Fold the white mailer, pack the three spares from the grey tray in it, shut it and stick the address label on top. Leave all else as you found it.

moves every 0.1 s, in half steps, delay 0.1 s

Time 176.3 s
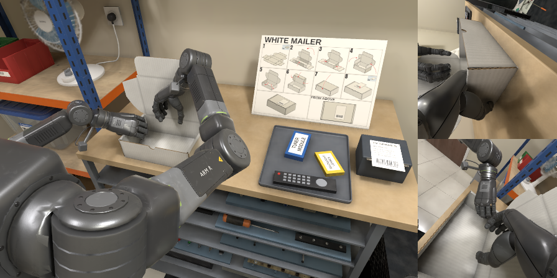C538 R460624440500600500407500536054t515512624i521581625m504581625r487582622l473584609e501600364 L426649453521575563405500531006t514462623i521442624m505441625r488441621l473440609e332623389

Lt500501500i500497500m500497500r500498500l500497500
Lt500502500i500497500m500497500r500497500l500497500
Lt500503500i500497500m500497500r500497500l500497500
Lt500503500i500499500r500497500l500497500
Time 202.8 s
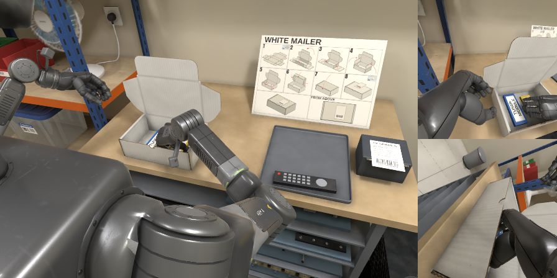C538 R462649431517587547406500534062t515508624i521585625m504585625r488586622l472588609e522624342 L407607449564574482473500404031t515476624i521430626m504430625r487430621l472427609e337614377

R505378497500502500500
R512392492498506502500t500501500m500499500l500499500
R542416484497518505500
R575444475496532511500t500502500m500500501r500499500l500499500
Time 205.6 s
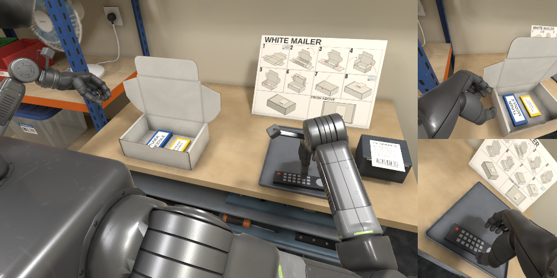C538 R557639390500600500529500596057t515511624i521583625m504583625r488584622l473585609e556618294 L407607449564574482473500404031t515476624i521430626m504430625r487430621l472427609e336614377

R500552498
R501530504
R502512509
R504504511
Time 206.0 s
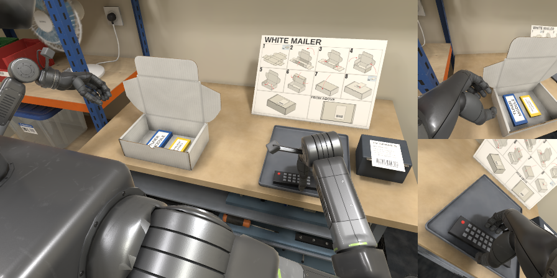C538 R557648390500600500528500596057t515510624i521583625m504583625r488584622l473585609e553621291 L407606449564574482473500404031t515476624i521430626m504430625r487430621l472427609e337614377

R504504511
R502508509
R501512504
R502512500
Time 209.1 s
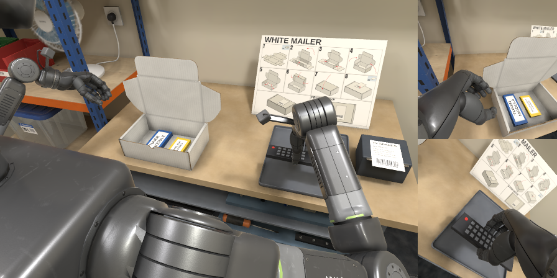C538 R549628395500600500529500596038t516519624i520573625m504572625r487570622l473569609e555617303 L407606449564574482473500404031t515476624i521430626m504430625r487430621l472427609e337614377

R385482533
R387484531500502500500
R385486533500502500500
R384486535500502500500
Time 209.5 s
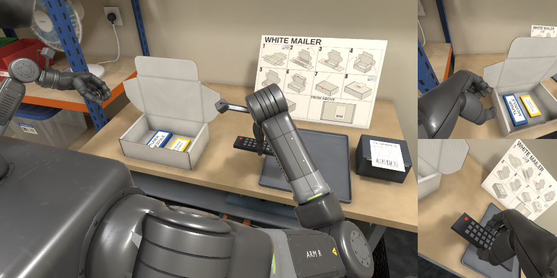C538 R526624402500600500530500595038t516519624i520573625m504572625r487570622l473569609e547620319 L407607449564574482473500404031t515476624i521430626m504430625r487430621l472427609e336614377

R389492540500502500500
R390496546t499522495m501494499
R395500551500502500500
R394502555
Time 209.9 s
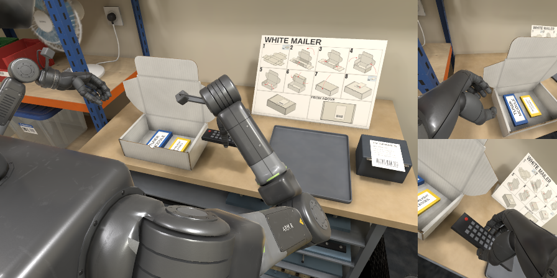C538 R504622410500600500531500595038t516519624i521573625m504572625r487570622l473569609e535620335 L407607449564574482473500404031t515476624i521430626m504430625r487430621l472427609e336614377

R396504558500502500500e440466569
R396504556e459444567
R398502556502502502500e467428569
R398504556502502502500e456430564
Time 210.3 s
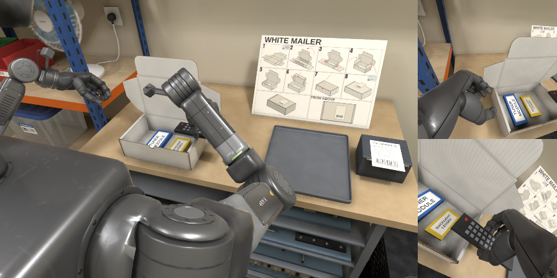C538 R482623422501600499532500595039t515519624i521573625m504572625r487571622l473569609e522614350 L406607449564574482473500404031t515476624i521430626m504430625r487430621l472427609e336614376

R398502556e434442560
R399504554502502500500e422448551
R412520551e428452542
R429536544e446454532
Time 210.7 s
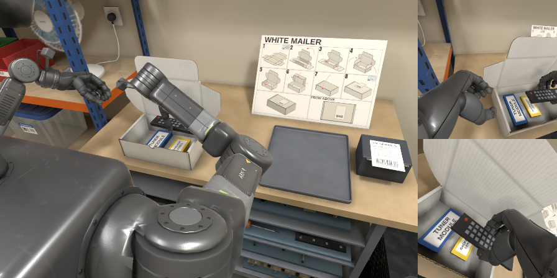C538 R462623433500600499534500594039t515519624i521573625m504572625r487571622l473569609e510602361 L407607449564574482473500404031t515476624i521430626m504430625r487430621l472427609e337614377

R461564529e476470517
R487580514e501482506
R503578503e512488501
R505558497e510490502
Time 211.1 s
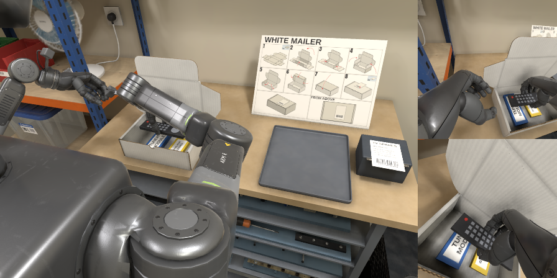C538 R452634440501600500534500594039t515519624i521573625m504572625r487571622l473569609e504596366 L406607449564574482473500404031t515476624i521430626m504430625r487430621l472427609e337614377

R503542497e503494503
R503532497t500517497i500491499m500496499r501497499e502496502
R503518497t500506500i500497500m500499500r500499500
Rt500499500i500501500m500501500r500501500l500501500
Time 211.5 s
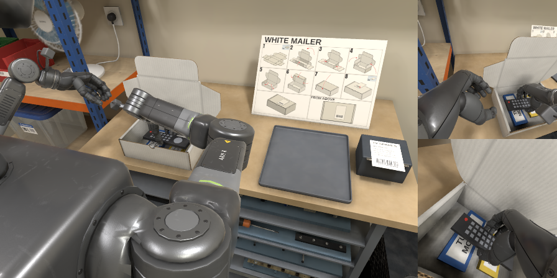C538 R452644440500600500534500594039t515519624i521573625m504572625r487571622l473569609e505595366 L407607449564574482473500404031t515476624i521430626m504430625r487430621l472427609e337614377

Rt500499500m500501500l500502500
Rt500499500i500502500m500502500r500502500l500503500
R500500498500502500500t500498500i500502500m500503500r500503500l500503500
Rt500495500i500506500m500507500r500508500l500507500
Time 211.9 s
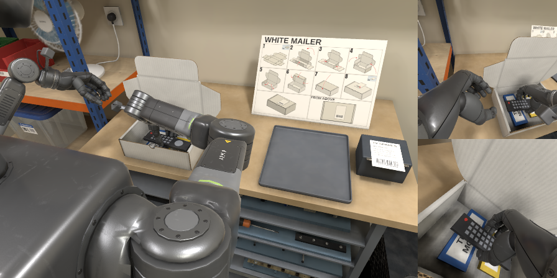C538 R452645440500600500534500594043t515516625i521575625m504574626r487572622l473570609e506595366 L407607449564574482473500404031t515476624i521430626m504430625r487430621l472427609e337614377

Rt500495500i500506500m500507500r500509500l500512500
Ri500505500r500507500l500509500
Rt500499500l500507500
hold
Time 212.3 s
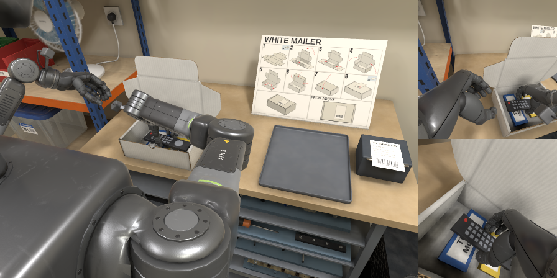C538 R452644440500600500535500594055t515511625i521581626m504581626r487581622l472582610e505595366 L407607449564574482473500404031t515476624i521430626m504430625r487430621l472427609e337614377

hold
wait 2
R500454498e506456511
R503406497t500501500i500499500r500499500l500499500e515426515
R511374494503500507500e532412511
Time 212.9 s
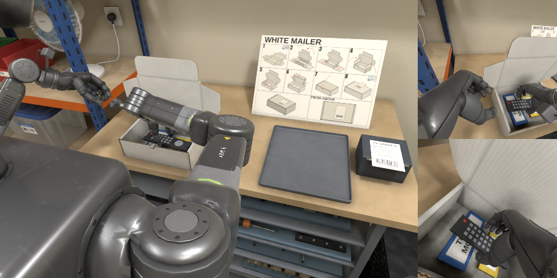C538 R452639440500600500535500594055t515511625i521582626m504582626r487582622l472585610e506593366 L407607449564574482473500404031t515476624i521430626m504430625r487430621l472427609e337614377

R525384487505500515500t500503500i500497500m500497500r500497500e556424498
R553394481510500531500t500504500i500498500m500498500l500497499
R576408471515498544500t501510499i500496500m500497499r500495500l500494500
R591416466519500555500t500503500i500496500m500496500l500498500
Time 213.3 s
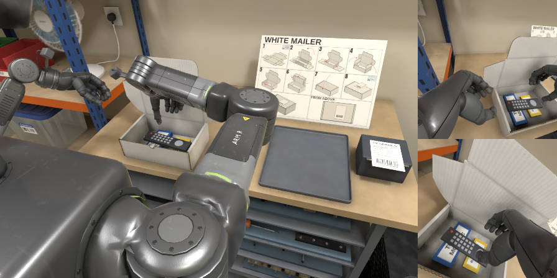C538 R458617438487599505535500594050t515515625i521579626m504580626r487579622l473582609e517578366 L406607449565574482472500404031t515476624i521430626m504430625r487430621l472427609e337614377

R594422463521500558500t500502500i500497500m500497500r500495500l500495500
R591424464521500558500t500508498i500494499m500495499e616526406
R591426466521500556500t500504500i500495500m500496500r500496500l500497500
R589424474521500556500t500503500i500495500m500495500r500496500l500496500
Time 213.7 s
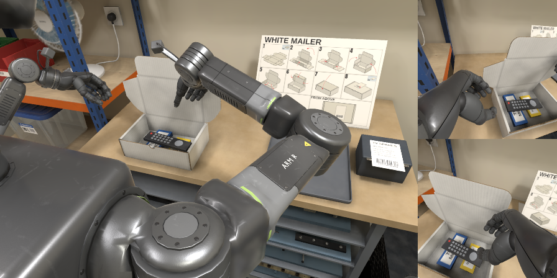C538 R475600432451585519535500594036t516523624i521573625m504575625r487574622l473576609e543583350 L407607449564574482472500404031t515476624i521430626m504430625r487430621l472427609e337614377

R586428488519498553500t499501501i500496500m500496500r500496500l500495500
R579428525516500548500t500501500i500499500m500499500r500497500
R563438560512500539500t500508498i500496499m500498499r500498500
R530458580510500529500t500501500i501500500m499500500l500499500
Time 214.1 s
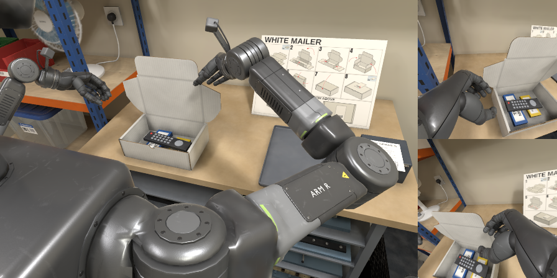C538 R490584433425560528535500594031t515524624i521569625m504571625r487569622l472571609e555587334 L407606449564574482473500404031t515476624i521430626m504430625r487430621l472427609e336614376

R504482578508500520500t500506499i500497500m500498500
R492498549t500498501i500500501
R494502517t500503500i500498500
Rt500497501i500501500m500499500
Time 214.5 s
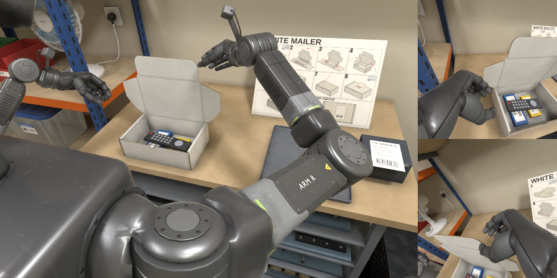C538 R491580447419550529534500594025t515528624i521567626m504569625r487569622l472571609e550589341 L407607449564574482473500404031t515476624i521430626m504430625r487430621l472427609e336614377

hold
Ri500501500
hold
R496504499
R483512505
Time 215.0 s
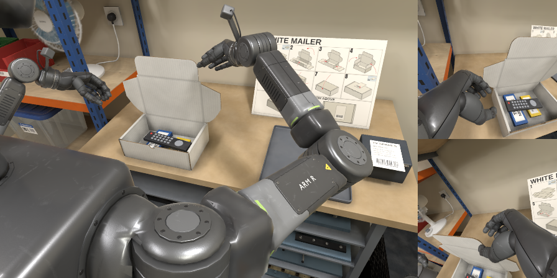C538 R491580446419550530535500594027t515526625i521568625m504568625r487569622l472571609e550589341 L407607449564574482473500404031t515476624i521430626m504430625r487430621l472427609e336614376

R465522511e485502515
R456528515
R456526515
R472518508
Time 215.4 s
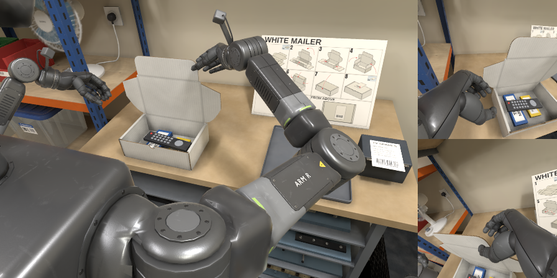C538 R486583449419550530535500594027t515526625i521568625m504568625r487569622l472571609e547589344 L407606449564574482473500404031t515476624i521430626m504430625r487430621l472427609e336614376

hold
hold
Rt500503500i500497500m500498500r500497500l500497500
Rt500505500i500495500m500496500r500495500l500495500
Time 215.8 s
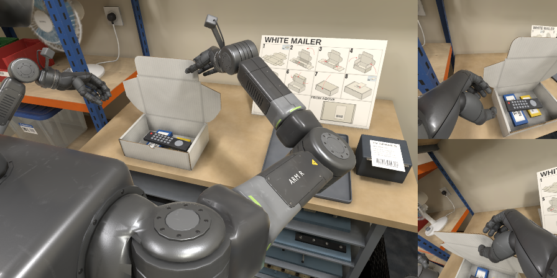C538 R482586450419550530535500594027t515526625i521568625m504568625r487569622l472571609e545590346 L407607449564574482473500404031t515476624i521430626m504430625r487430621l472427609e336614376

Rt500505500i500495500m500496500r500495500l500495500
Rt500505500i500495500m500496500r500495500l500495500
Rt500505500i500495500m500496500r500495500l500495500
Rt500505500i500495500m500496500r500495500l500494500
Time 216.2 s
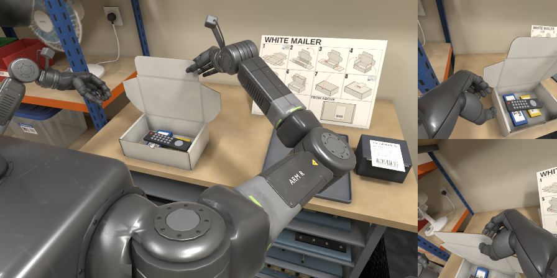C538 R482586450419550530535500594016t515531625i521562625m504564625r487563622l472565609e545590345 L407607449564574482473500404031t515476624i521430626m504430625r487430621l472427609e336614376

Rt500505500i500495500m500496500r500495500l500494500
Rt500505500i500495500m500496500r500495500l500494500
Rt500505500i500495500m500496500r500494500l500494500
Rt500505500i500494500m500495500r500494500
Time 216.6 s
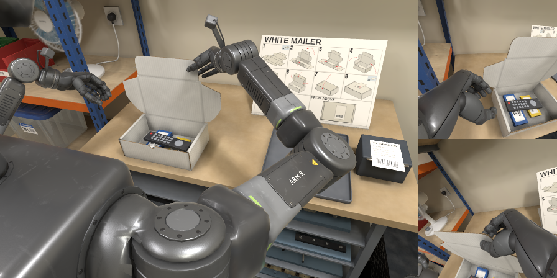C538 R482586450419550530535500594005t515537625i521556626m504559625r487556622l472557609e545590345 L407607449564574482473500404031t515476624i521430626m504430625r487430621l472427609e336614376

Rt500500499i500499499m500495500
Rm500495500r500499499
Rt500509497i500494498m500500499r500498499l500496500
Rt501521493i499489497m500499498r501498499
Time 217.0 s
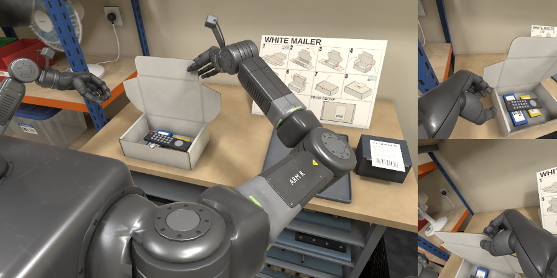C538 R482586450419550530535500594001t515537625i521553625m504553625r487552622l472553609e545590345 L407607449564574482473500404031t515476624i521430626m504430625r487430621l472427609e336614376

Rt503529488i498484494m500496497r501497499
Rt503530486i498482492m500494497r501495498
R501502496511500496500t503529487i499481492
R498504489531500488500t504528487m501494497
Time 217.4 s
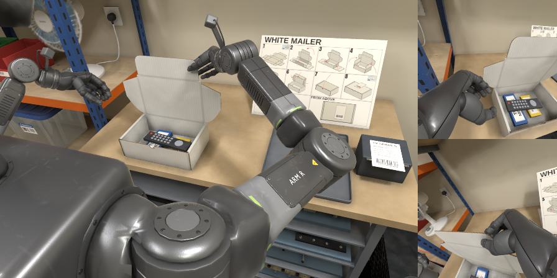C538 R482585450419550530535500594000t515541624i518553626m504553624r487553622l472549609e545590346 L407607449564574482473500404031t515476624i521430626m504430625r487430621l472427609e336614376

R495504483548500484500
R494504480555500481500t502528487i497480491
R494506478558498479500
R493508476558498479500i497479490m500496498r500499500
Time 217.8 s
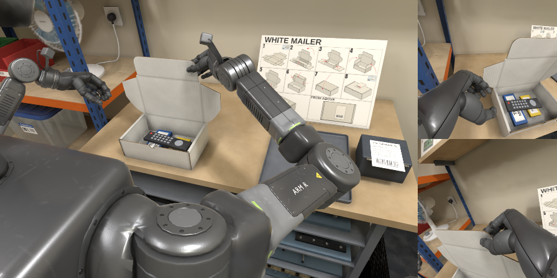C538 R481586448424548543533472590000t517541624i522554627m504552624r488549621l472549609e547598341 L407607449564574482472500404031t515476624i521430626m504430625r487430621l472427609e336614376

R493514474556500479500i499477489r500501500
R493518474555500481500t500526488m500497499r500499500
R493522474556500479500
R492528478558500479500
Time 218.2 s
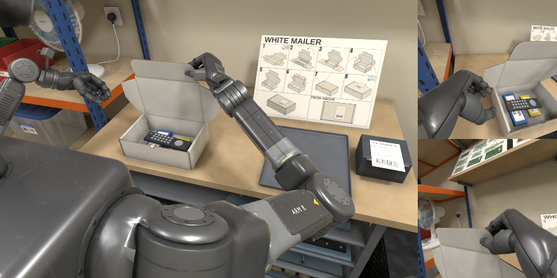C538 R480587444429538560526436572000t519542624i521556627m504551624r488549621l472549609e544611334 L407607449564574482473500404031t515476624i521430626m504430625r487430621l472427609e336614376

R494534482558502479500t497525488i498477490m500498499r500499499
R495540487556502479500
R496544491556502479500t495524489i498474489r500499500
R499548494555502481500
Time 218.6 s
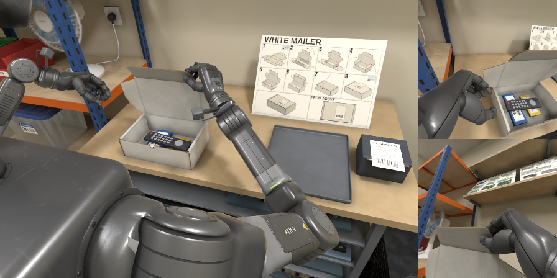C538 R478589440434522572515410541000t519544624i520557627m504552624r488547620l472549609e538623329 L406606449564574482473500404031t515476624i521430626m504430625r487430621l472427609e337614376

R500550498553500481500t495521490i499472488m501495498r501498499
R502550502553500481500i498472487r501495498
R503548507554500479500
R504548511554502479500
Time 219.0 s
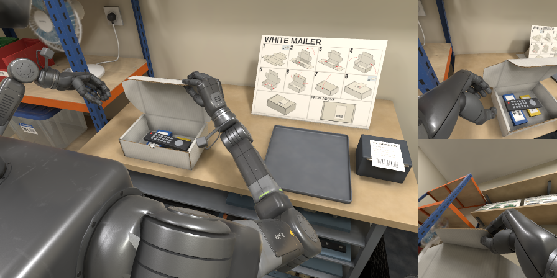C538 R478595439435502576502400504000t518544624i521556627m504554625r487551622l472549609e531628330 L406606449564574482473500404031t515476624i521430626m504430625r487430621l472427609e337614376

R504542509542502484500t495523489i498476489r502491496
R503528507522500492500
Rm500494497r502489494
hold
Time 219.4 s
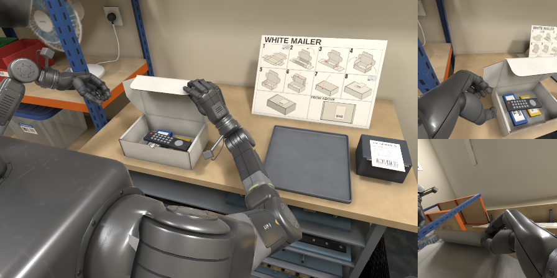C538 R478600439435486575491404475000t516542624i520554627m504554625r487553623l472549609e524627337 L406607449564574482473500404031t515476624i521430626m504430625r487430621l472427609e337614376

hold
R502504500480500506500t498512496i500488496m500497499r502494498 L502488529497490485500t500499500l500501500
R502494498465500511500t501500500i501500500m501500500r501500500 L504474558492480472500i500501500r500501500
R500488498456500515500t500499500i500501500m500501500r501501500l500501500 L510470580491476467500l500501500
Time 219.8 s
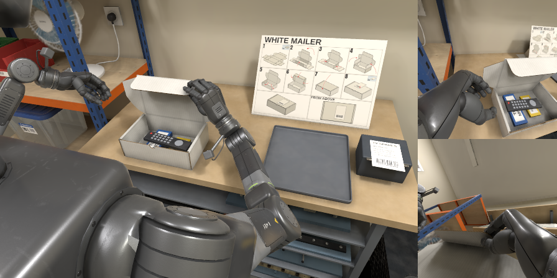C538 R478599439435487575492403477000t516542625i520554627m504554625r486553623l472549609e525627336 L407606450567572483474500403031t515476624i521430626m504430625r487430621l472427609e337615377

R500486498458500516500t500501500i499500500m500499500r500499500 L518476581493480474500
R500484500460500516500t499500500i499499500m500500499r500499500l500501500 L529492584497488485500
R504484499462500514500 L538502580499494494500
R510484492467500511500t500494499i500506499m500505499r501505500l500507500 L530506551
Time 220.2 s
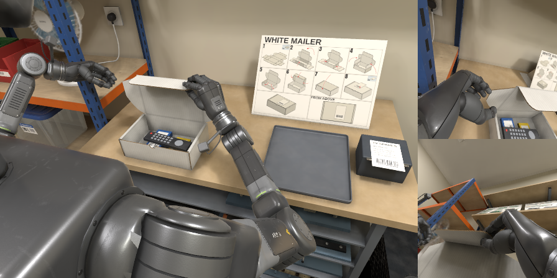C538 R478596439436502576502400504001t516541625i520557627m504556626r486555624l472550609e530628330 L410600467581558488487498401030t515475624i521431626m504430625r487430621l472428609e347614385

R523482478471500510500t500498499i500502498m500502500r500505499l499505500
R545478452476502509500t500494500i500507497m500506500r501508498l500509500
R559476435482502508500t499490500i501510496m500509500r501508499l500510500
R544484448489500504500t499488500i501514497m500510500r501509499l501514500
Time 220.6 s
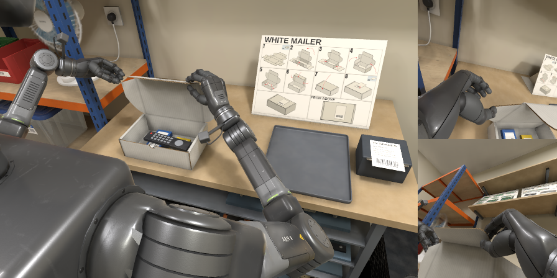C538 R482593435435513575509403525009t516537624i520561625m504560625r486560622l472557609e538627323 L414601474581557489488499401030t515475624i521431626m504430625r487431621l472428609e352612389

Ri501507500m500505500
R502500498i500500502l501506500
Ri500496502
Rl500501500
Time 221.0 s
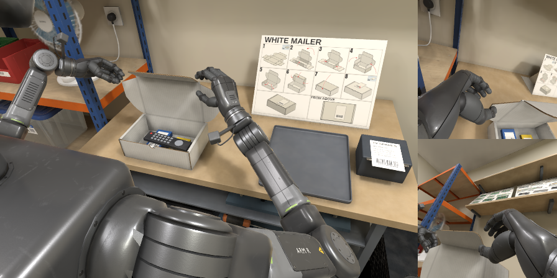C538 R488591429435516574510405529030t515526624i521572624m504569625r487569622l473570609e543625317 L414601474581558489488499401030t515475624i521431626m504430625r487431621l472428609e352613389

R500502498500500502500
R505500503495502503500
R511500515486502507500
R519498525475504511500
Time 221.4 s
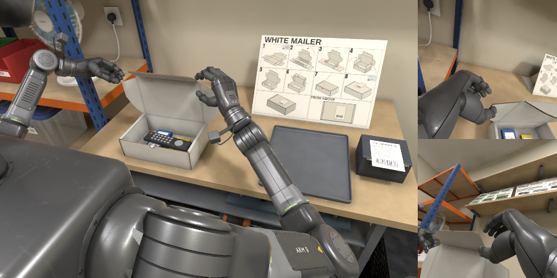C538 R488591430435516574511405531029t515525624i521569625m504569625r487569622l473571609e543625317 L414601474581558489488499401030t515475624i521431626m504430625r487431621l472428609e352613389

R527502534464506517500
R535502538455508521500
R539506539446510525500
R540510535439512528500
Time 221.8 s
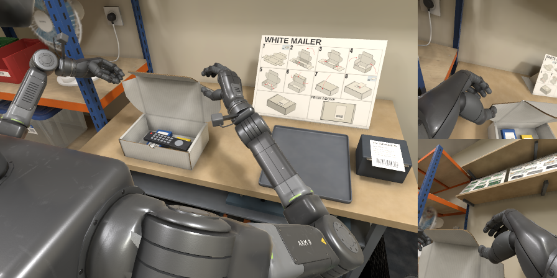C538 R493591436435526572522416550029t515525624i521569625m504569625r487569622l473571609e546620320 L414601474581558489488499401030t515475624i521431626m504430625r487431621l472428609e352613389

R539514527437514528500
R539518517437516528500
R536520506437518526500e521454519
R533520497440518524500e521452517
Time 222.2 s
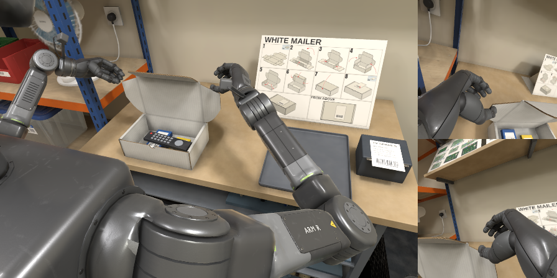C538 R500594442434542563541450576029t515525624i521569625m504569625r487569622l473571609e550612324 L414601474581558489488499401030t515475624i521431626m504430625r487431621l472428609e352613389

R529518490444516521500e519452514
R522518482454514517500e514460511
R518514481463512511500e512468509
R512510484474508507500
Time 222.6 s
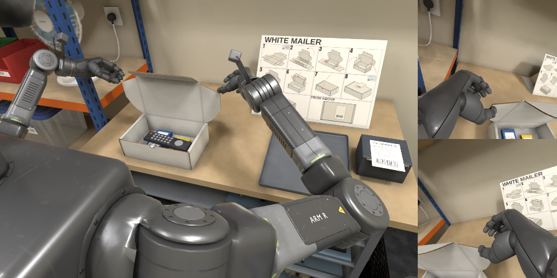C538 R506598440433553552555489583029t515525624i521569625m504569625r487569622l473571609e554603326 L414601474581558490488499401030t515475624i521431626m504430625r487431621l472428609e352613389

R506504489485504505500
hold
R501500496498500500500
hold
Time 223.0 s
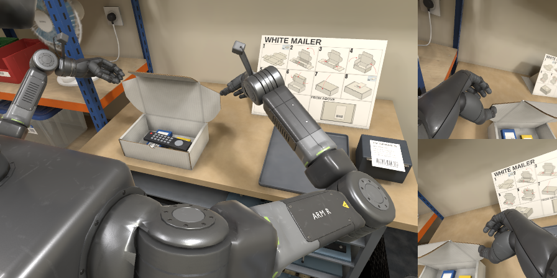C538 R508600438433557547559502581029t515525624i521569625m504569625r487569622l473571609e555601327 L414601474581558489488499401030t515475624i521431626m504430625r487431621l472428609e352613389

hold
R500502498
hold
R496504501 L503504497
R478518508502496500500 L517514489
R457532518504494499500 L533524480502500498500
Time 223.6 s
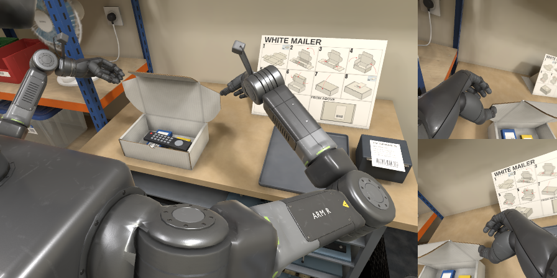C538 R508600438433558547559501581029t515525624i521569625m504569625r487569622l473571609e555601327 L414601474581558490488499401030t515475624i521431626m504430625r487431621l472428609e352613389

R446540521504492499500 L542530476
R451534520504494499500 L539528478504500499500
R469522512502496498500 L526518485
hold
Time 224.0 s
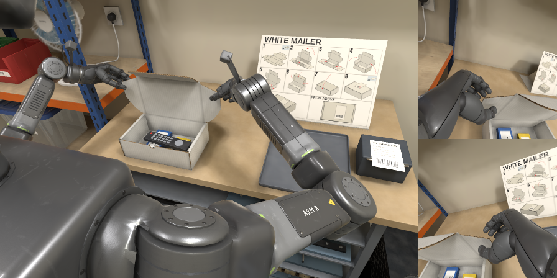C538 R498606442432557545555499584029t515525624i521569625m504569625r487569622l473571609e550605331 L421606470581557491488501401030t515475624i521431626m504430625r487431621l472428609e353618386

hold
Rt500503500i500498500m500497500r500497500l500497500 Lt500497500i500505500m500503500r500503500l500504500
Rt500504500i500496500m500495500r500495500l500495500 Lt500496500i500507500m500505500r500504500l500506500
Rt500504500m500495500r500495500l500495500 Lt500496500i500507499m500505500r500504500
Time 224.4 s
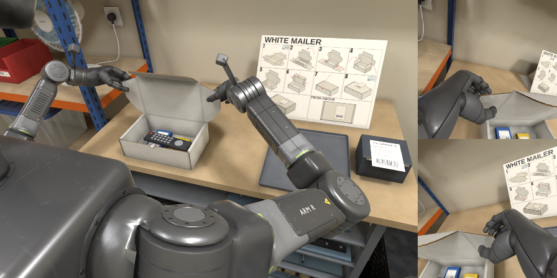C538 R497607443432557545554499584027t515526624i521568625m504568625r487569622l473571609e549606332 L422607469581557491488501401028t515475624i521432626m504431625r487431621l472429609e354618385

Rt500504500i500496500m500495500r500495500l500495500 Lt500496500i500507499m500505500r500504500l500505500
Rt500504500i500496500m500495500r500495500l500494500 Lt500496500i500506500m500505500r500504500l500505500
Ri500496500m500495500r500495500l500494500 Lt500496500m500505500r500504500l500505500
Rt500504500i500496500m500495500r500495500l500494500 Lt500496500i500505500m500505500r500504500l501505500
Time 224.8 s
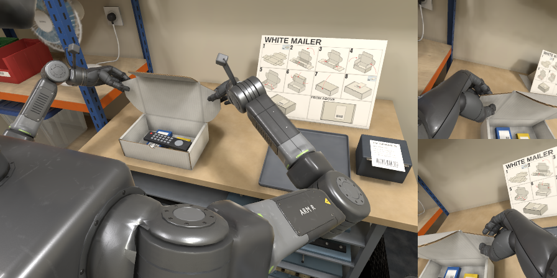C538 R497607443432557545554499584016t515531624i521563625m504561625r487562622l472564610e549606332 L422607470581557491488501401015t515469624i521441625m504438625r487437621l472436609e354618385

Rt500504500i500496500m500495500r500495500l500494500 Lt500496500i500506500m500505500r500504500l500505500
Rt500504500i500496500m500495500r500495500l500494500 Lt500496500i500506500m500505500r500505500l500504500
Rt500504500i500496500m500495500r500495500l500495500 Lt500496500m500505500r500505500l500504500
Rt500499500i500496500m500496500r500495500 Lt500496500i500501499m500505500r500505500l500505500
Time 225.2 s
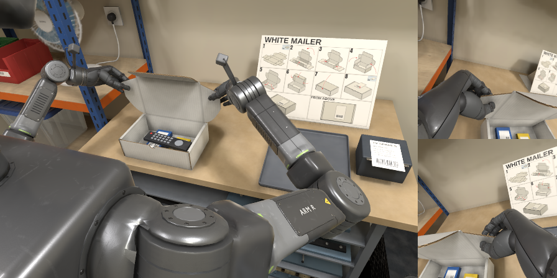C538 R497607443432557545554499584006t515535624i521558625m504555625r487555622l472556610e549606332 L422607470581557491488501401004t515465624i521447626m504444626r487442621l472442609e354618385

Rt500499500i500495500m500497500r500499500 Lt500499500i500503499m500501500r500506500l500505500
Ri500495500 Lt500493498i500506498m501501499r500501500l500506500
Rt500505499i500499499m500499499r500498499l500497500 Lt501485494i500508497m501502498r500502499
Rt501512497i500498498m500497498 Lt502481492i499509496m501504497r501503499
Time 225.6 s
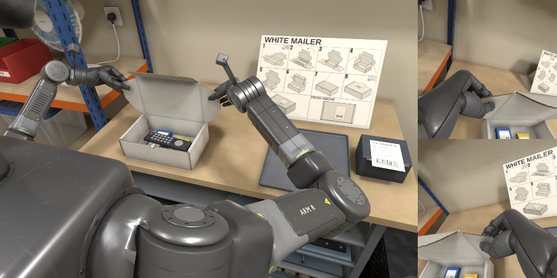C538 R497607443432557545554499584003t515534625i521553626m504551626r487553622l472553610e549606332 L422607470581557491488501401001t515464625i521450625m504447625r487446622l472449609e354618385

Rt502517494i499495497m501496497r501497499 Lt502482493m500503498r501502499
Rt502517494m501495498r501497499 Lt502481493i498510496m500504499
Ri500495498m501494497r501496498
Lm500503499
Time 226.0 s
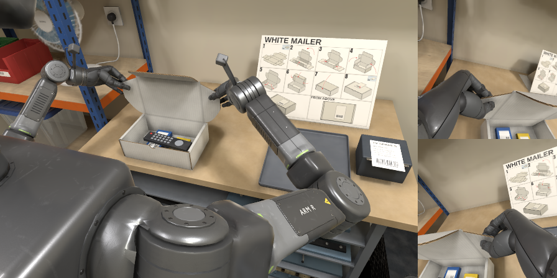C538 R497607443432557545554498584000t515537624i520551624m504552625r487553622l472550610e549606332 L422607470581557491488501401000t515463624i521451625m504449624r488447621l472451609e354618385

hold
hold
R495502487500518502500r501497499 L499502487500480500500
R487502477500538502500 L497504475500460500500
